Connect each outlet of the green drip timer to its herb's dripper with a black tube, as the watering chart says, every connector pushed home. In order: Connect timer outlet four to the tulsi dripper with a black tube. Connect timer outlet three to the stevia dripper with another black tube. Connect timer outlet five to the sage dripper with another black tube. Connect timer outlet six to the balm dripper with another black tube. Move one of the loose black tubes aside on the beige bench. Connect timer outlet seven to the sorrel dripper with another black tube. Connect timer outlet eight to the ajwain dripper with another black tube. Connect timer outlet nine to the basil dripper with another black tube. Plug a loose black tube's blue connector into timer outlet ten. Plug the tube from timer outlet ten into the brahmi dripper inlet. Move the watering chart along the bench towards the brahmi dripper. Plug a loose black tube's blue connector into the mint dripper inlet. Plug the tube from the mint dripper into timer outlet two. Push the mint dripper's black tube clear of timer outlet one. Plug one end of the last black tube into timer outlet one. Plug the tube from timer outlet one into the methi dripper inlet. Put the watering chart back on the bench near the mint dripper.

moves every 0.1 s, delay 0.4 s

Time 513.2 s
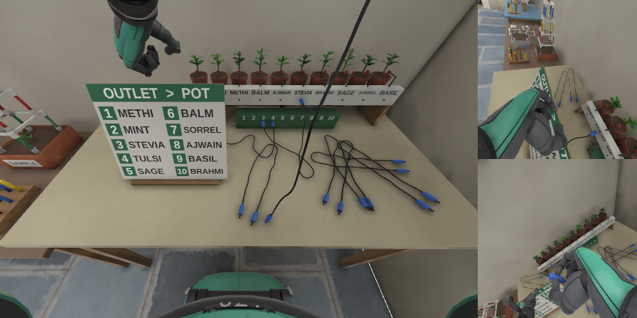C550 R528460326420551531553538575003t519533608i519556610m507545562r490543556l478542550e604488263 L458531351526571566595469495014t517473606i518433607m506457574r490460566l478461559e399497275 E500543

R500523545498498499500t502522487i504480484 L500500500
R500524544498498499500t502524485i505478482 L500501500
R500525544t503524484i506477481 L500501501
R500527543499499499500t502524484
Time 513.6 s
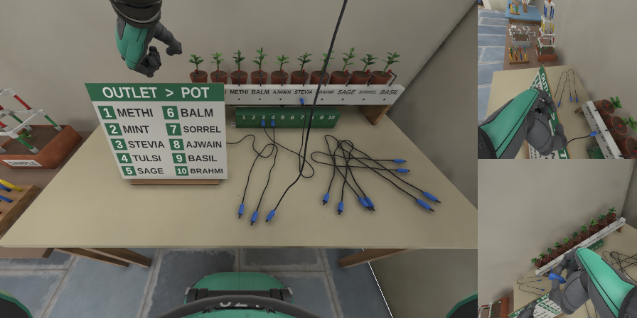C550 R527470345420554525551540576003t519533607i519556609m507545562r490543556l478542550e601490270 L458532351525571566595470496014t517473606i518433607m506457574r490460566l478461559e400497275 E500543

R500528541499498499500 L500501500
R500530540499498499500 L500501500
R500532538499499499500
R500534536500499499500
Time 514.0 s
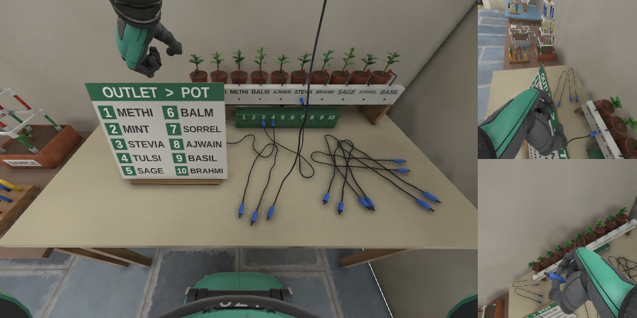C550 R527480364420556521549541577002t519533607i518556609m507545562r490543556l478542550e595494277 L458532352526571566595470496014t517473606i518433607m506457574r490460566l478461559e400497275 E500543

R500535533500499498500 L500500500
R500536531500499498500 L500501500
R500536529501499498500
R500536526501499498500
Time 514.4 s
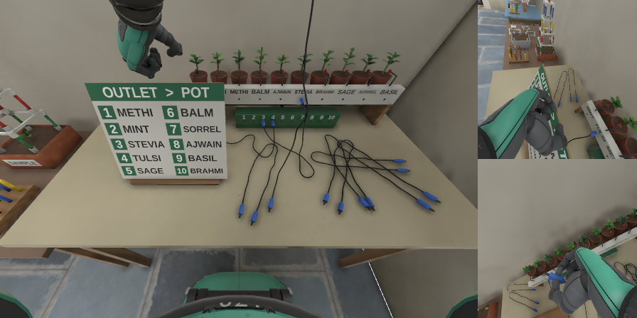C550 R527494380420558517547542577002t519533607i518556609m507545562r490543556l478542550e588498285 L458532352526571566595470496014t517473606i518433607m506457574r490460566l478461559e400497275 E500543

R500534523501499498500 L500500500
R500532521501499498500t502523486i505478483
R500529518501500498500t502523485i505478482
R500527516501500498500t502521487i505479484 L499500500
